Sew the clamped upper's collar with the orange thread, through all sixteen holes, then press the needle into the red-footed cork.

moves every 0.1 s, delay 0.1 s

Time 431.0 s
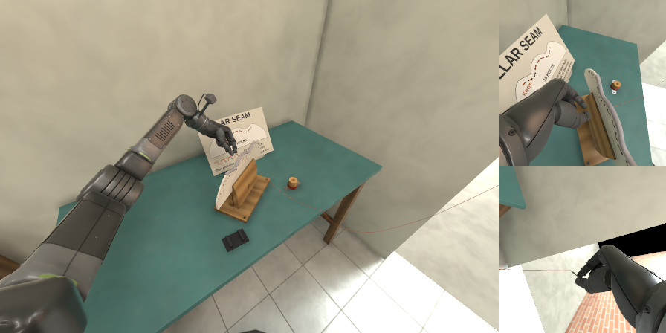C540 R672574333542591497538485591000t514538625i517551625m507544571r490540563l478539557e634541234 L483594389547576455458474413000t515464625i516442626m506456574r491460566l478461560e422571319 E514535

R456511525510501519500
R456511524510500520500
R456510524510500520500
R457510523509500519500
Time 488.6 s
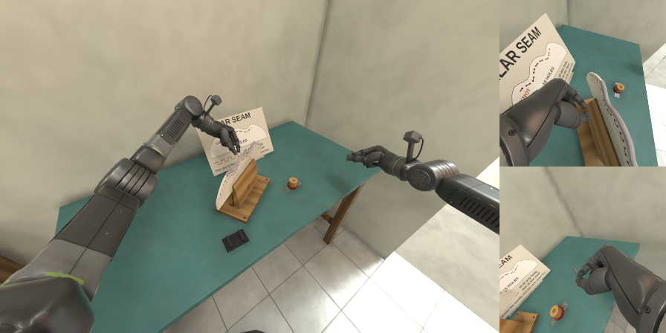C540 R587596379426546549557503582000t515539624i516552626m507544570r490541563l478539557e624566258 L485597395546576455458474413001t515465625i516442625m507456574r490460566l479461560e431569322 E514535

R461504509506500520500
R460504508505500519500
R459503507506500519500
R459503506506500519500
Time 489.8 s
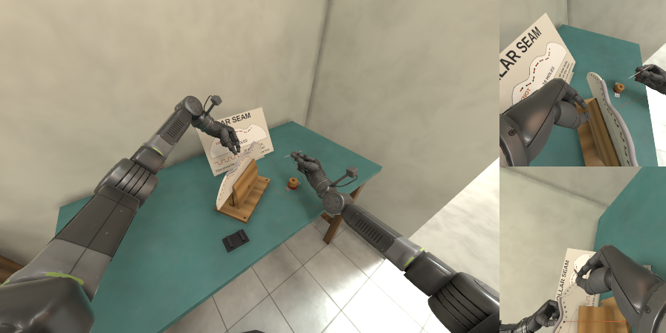C540 R539598386421468552546526585000t515539624i516552626m507544570r490541563l478539557e596599270 L486597395546576455458474413001t515465625i516442625m507456574r490460566l479461560e431569322 E514535

R459500493504504519500e461519505
R459499492504504519500
R462498492503505517500
R467497492502504514500
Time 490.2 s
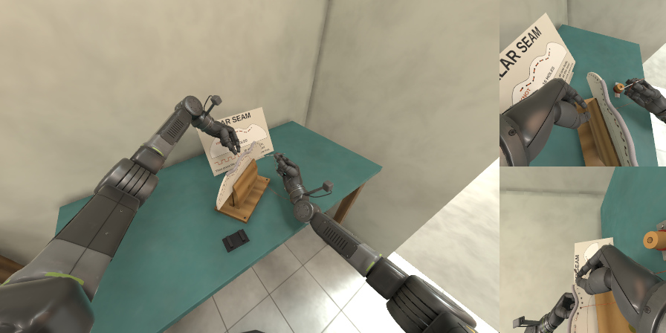C540 R523597384435446553542533585000t515539624i516552626m507544570r490541563l478539557e581607272 L486597395546576455458474413001t515465625i516442625m507456574r490460566l479461560e431569322 E514535

R477497494501503510500
R484498495500502507500
R493498497500501504500
hold
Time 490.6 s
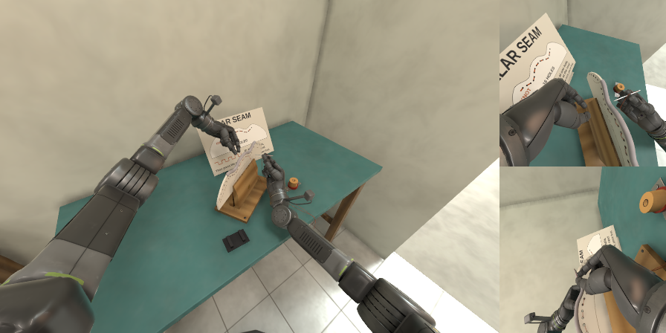C540 R513596382447436555540538583000t515539624i516552626m507544570r490541563l478539557e569611271 L486597395547576455458474413001t515465625i516442625m507456574r490460566l479461560e431569322 E514535

hold
hold
hold
hold
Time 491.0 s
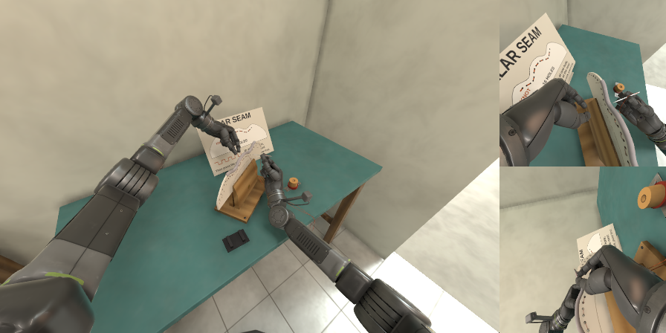C540 R512596382448435555540539583000t515539624i516552626m507544570r490541563l478539557e568612271 L486597395547576455458474413001t515465625i516442625m507456574r490460566l479461560e431569322 E514535

R502498499
R503499499
hold
hold
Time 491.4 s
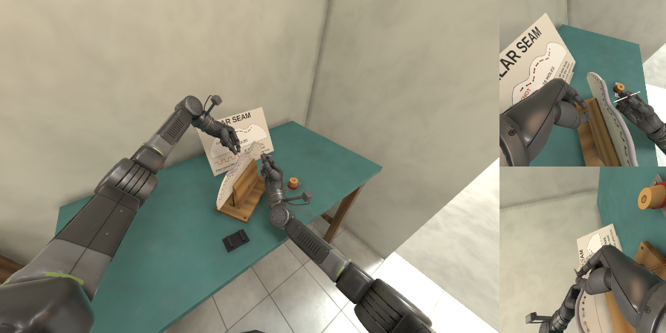C540 R513596382448435555540539583000t515539624i516552626m507544570r490541563l478539557e568612271 L486597395547576455458474413001t515465625i516442625m507456574r490460566l479461560e431569322 E514535

hold
hold
hold
hold
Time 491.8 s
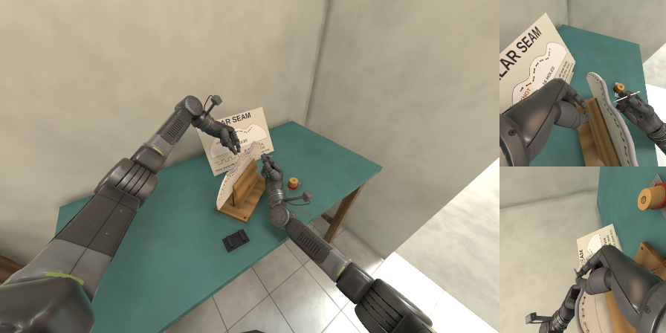C540 R513596382448435555540539583000t515539624i516552626m507544570r490541563l478539557e568612271 L486597395547576455458474413001t515465625i516442625m507456574r490460566l479461560e431569322 E514535

hold
hold
hold
hold
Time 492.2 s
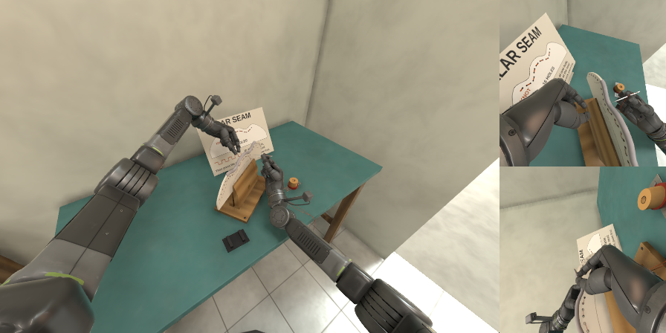C540 R513596382448435555540539583000t515539624i516552626m507544570r490541563l478539557e568612271 L486597395547576455458474413001t515465625i516442625m507456574r490460566l479461560e431569322 E514535

hold
hold
hold
hold
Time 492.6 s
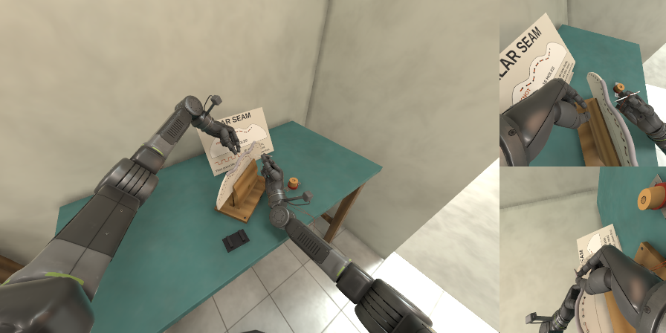C540 R513596382448435555540539583000t515539624i516552626m507544570r490541563l478539557e568612271 L486597395547576455458474413001t515465625i516442625m507456574r490460566l479461560e431569322 E514535

hold
R501498499
hold
hold
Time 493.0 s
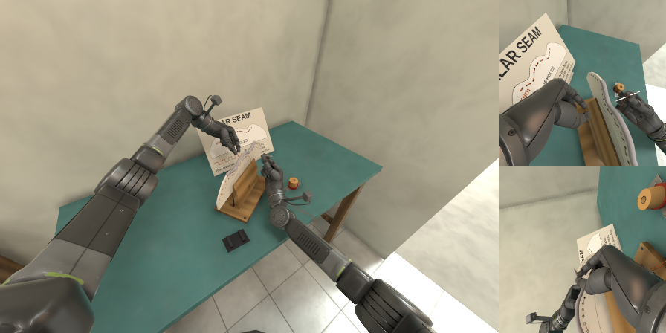C540 R513596382448435555540539583000t515539624i516552626m507544570r490541563l478539557e568612271 L486597395547576455458474413001t515465625i516442625m507456574r490460566l479461560e431569322 E514535

hold
R499499500500500497500
R496499502499499495500
R496499503498499495500
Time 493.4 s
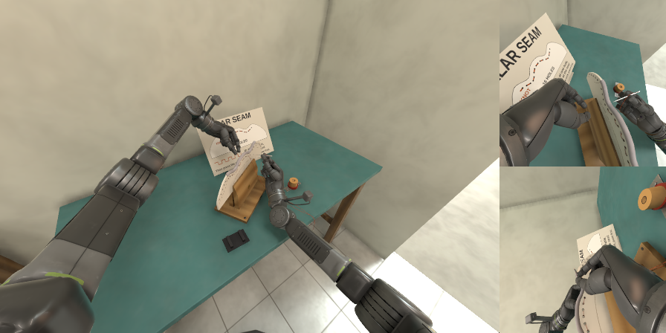C540 R513596382447436555540538583000t515539624i516552626m507544570r490541563l478539557e568611271 L486597395547576455458474413001t515465625i516442625m507456574r490460566l479461560e431569322 E514535

R497499502499499496500
R497500501
R496500501
R495499501
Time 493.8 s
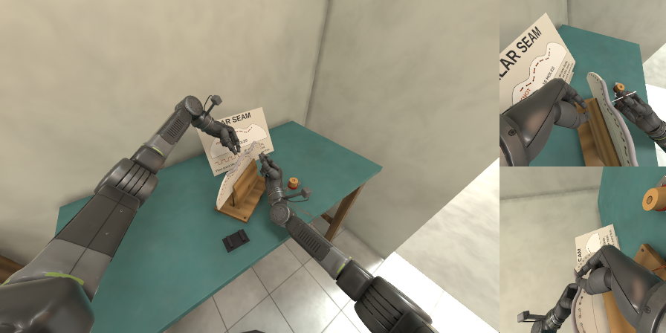C540 R511597384443440555541537583000t515539624i516552626m507544570r490541563l478539557e568611272 L486597395547576455458474413001t515465625i516442625m507456574r490460566l479461560e431569322 E514535

R496499500499499499500
R498501499498498496500
R501502497496497493500e510499499
R501502497495496491500
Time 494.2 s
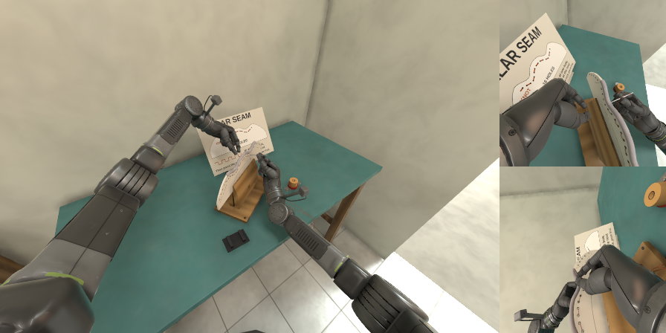C540 R509598384441442555541537583000t515539624i516552626m507544570r490541563l478539557e567610273 L486597395547576455458474413001t515465625i516442625m507456574r490460566l479461560e431569322 E514535

R500501498495495490500
R499500499495495489500
R498499499496495490500
R499498499497496492500
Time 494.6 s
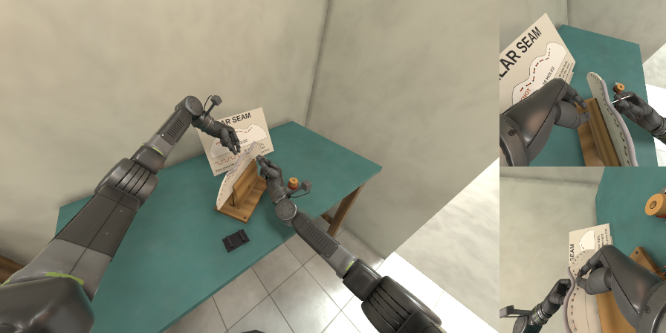C540 R508599384430454555541538583000t515539624i516552626m507544570r490541563l478539557e572610272 L486597395547576455458474413001t515465625i516442625m507456574r490460566l479461560e431569322 E514535

R499498499497498494500
R500498499498499497500
hold
hold
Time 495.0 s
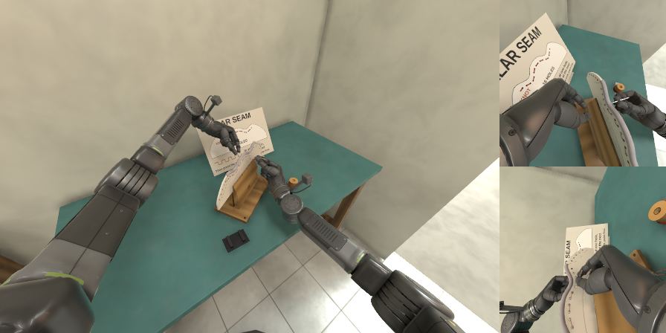C540 R507600384425463554541538583000t515539624i516552626m507544570r490541563l478539557e576607274 L486597395547576455458474413001t515465625i516442625m507456574r490460566l479461560e431569322 E514535

hold
hold
hold
hold
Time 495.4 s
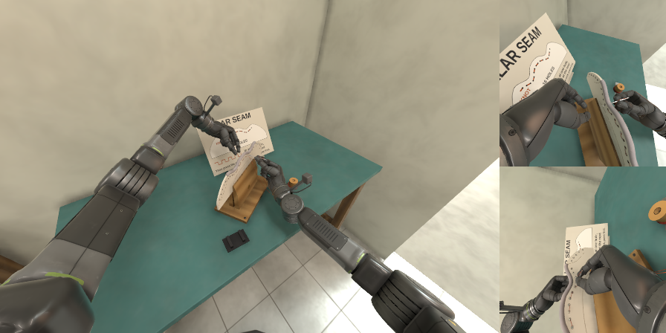C540 R507600384425463554541538583000t515539624i516552626m507544570r490541563l478539557e576607274 L486597395547576455458474413001t515465625i516442625m507456574r490460566l479461560e431569322 E514535

hold
hold
hold
hold
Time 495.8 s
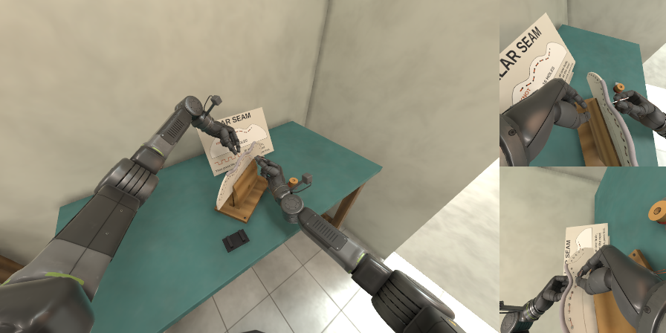C540 R507600384425463554541538583000t515539624i516552626m507544570r490541563l478539557e576607274 L486597395547576455458474413001t515465625i516442625m507456574r490460566l479461560e431569322 E514535

R497498500 L506498495502501504500
R494498502 L512498492505502509500
R491498503 L516497491506503511500
R492499503 L516497491506503511500
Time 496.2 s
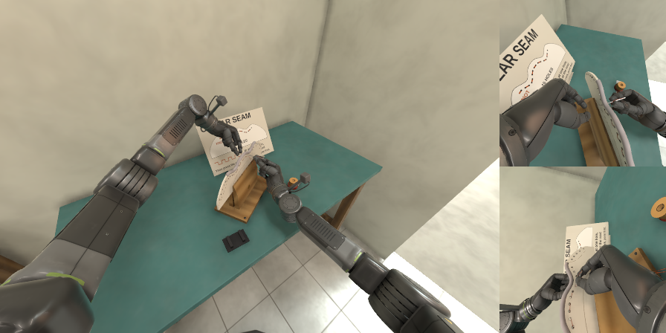C540 R506599385425463554541537583000t515539624i516552626m507544570r490541563l478539557e575607274 L488597393540581457458474413001t515465625i516442625m507456574r490460566l479461560e431569322 E514535

R493499502 L514497492505503510500
R495499502 L512498493504503509500
R497499501 L509498495503502506500
R497498500 L507498496502501504500
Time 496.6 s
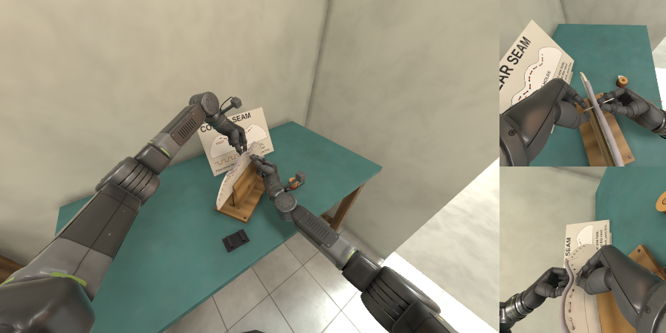C540 R503600386425463554541537583000t515539624i516552626m507544570r490541563l478539557e572606276 L493597391527588461458474413001t515465625i516442625m507456574r490460566l479461560e432568322 E514535

hold
hold
R501499499
hold
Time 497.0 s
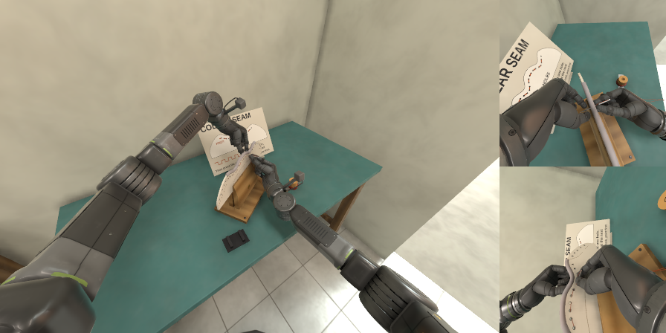C540 R502599386425463554541538583000t515539624i516552626m507544570r490541563l478539557e571606276 L494597391525589462458474413001t515465625i516442625m507456574r490460566l479461560e433568323 E514535

hold
hold
hold
L502499498
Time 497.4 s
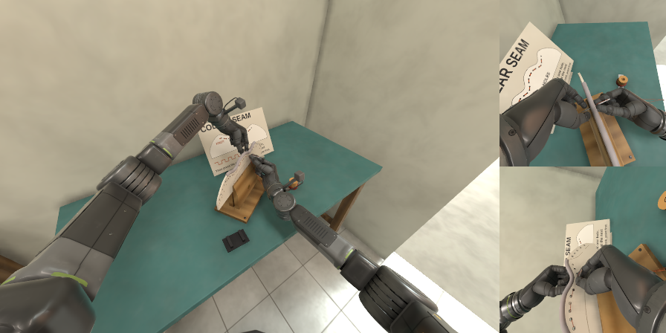C540 R502600386425463554541538583000t515539624i516552626m507544570r490541563l478539557e571606276 L494597391525589462458474413001t515465625i516442625m507456574r490460566l479461560e433568323 E514535

hold
hold
hold
hold
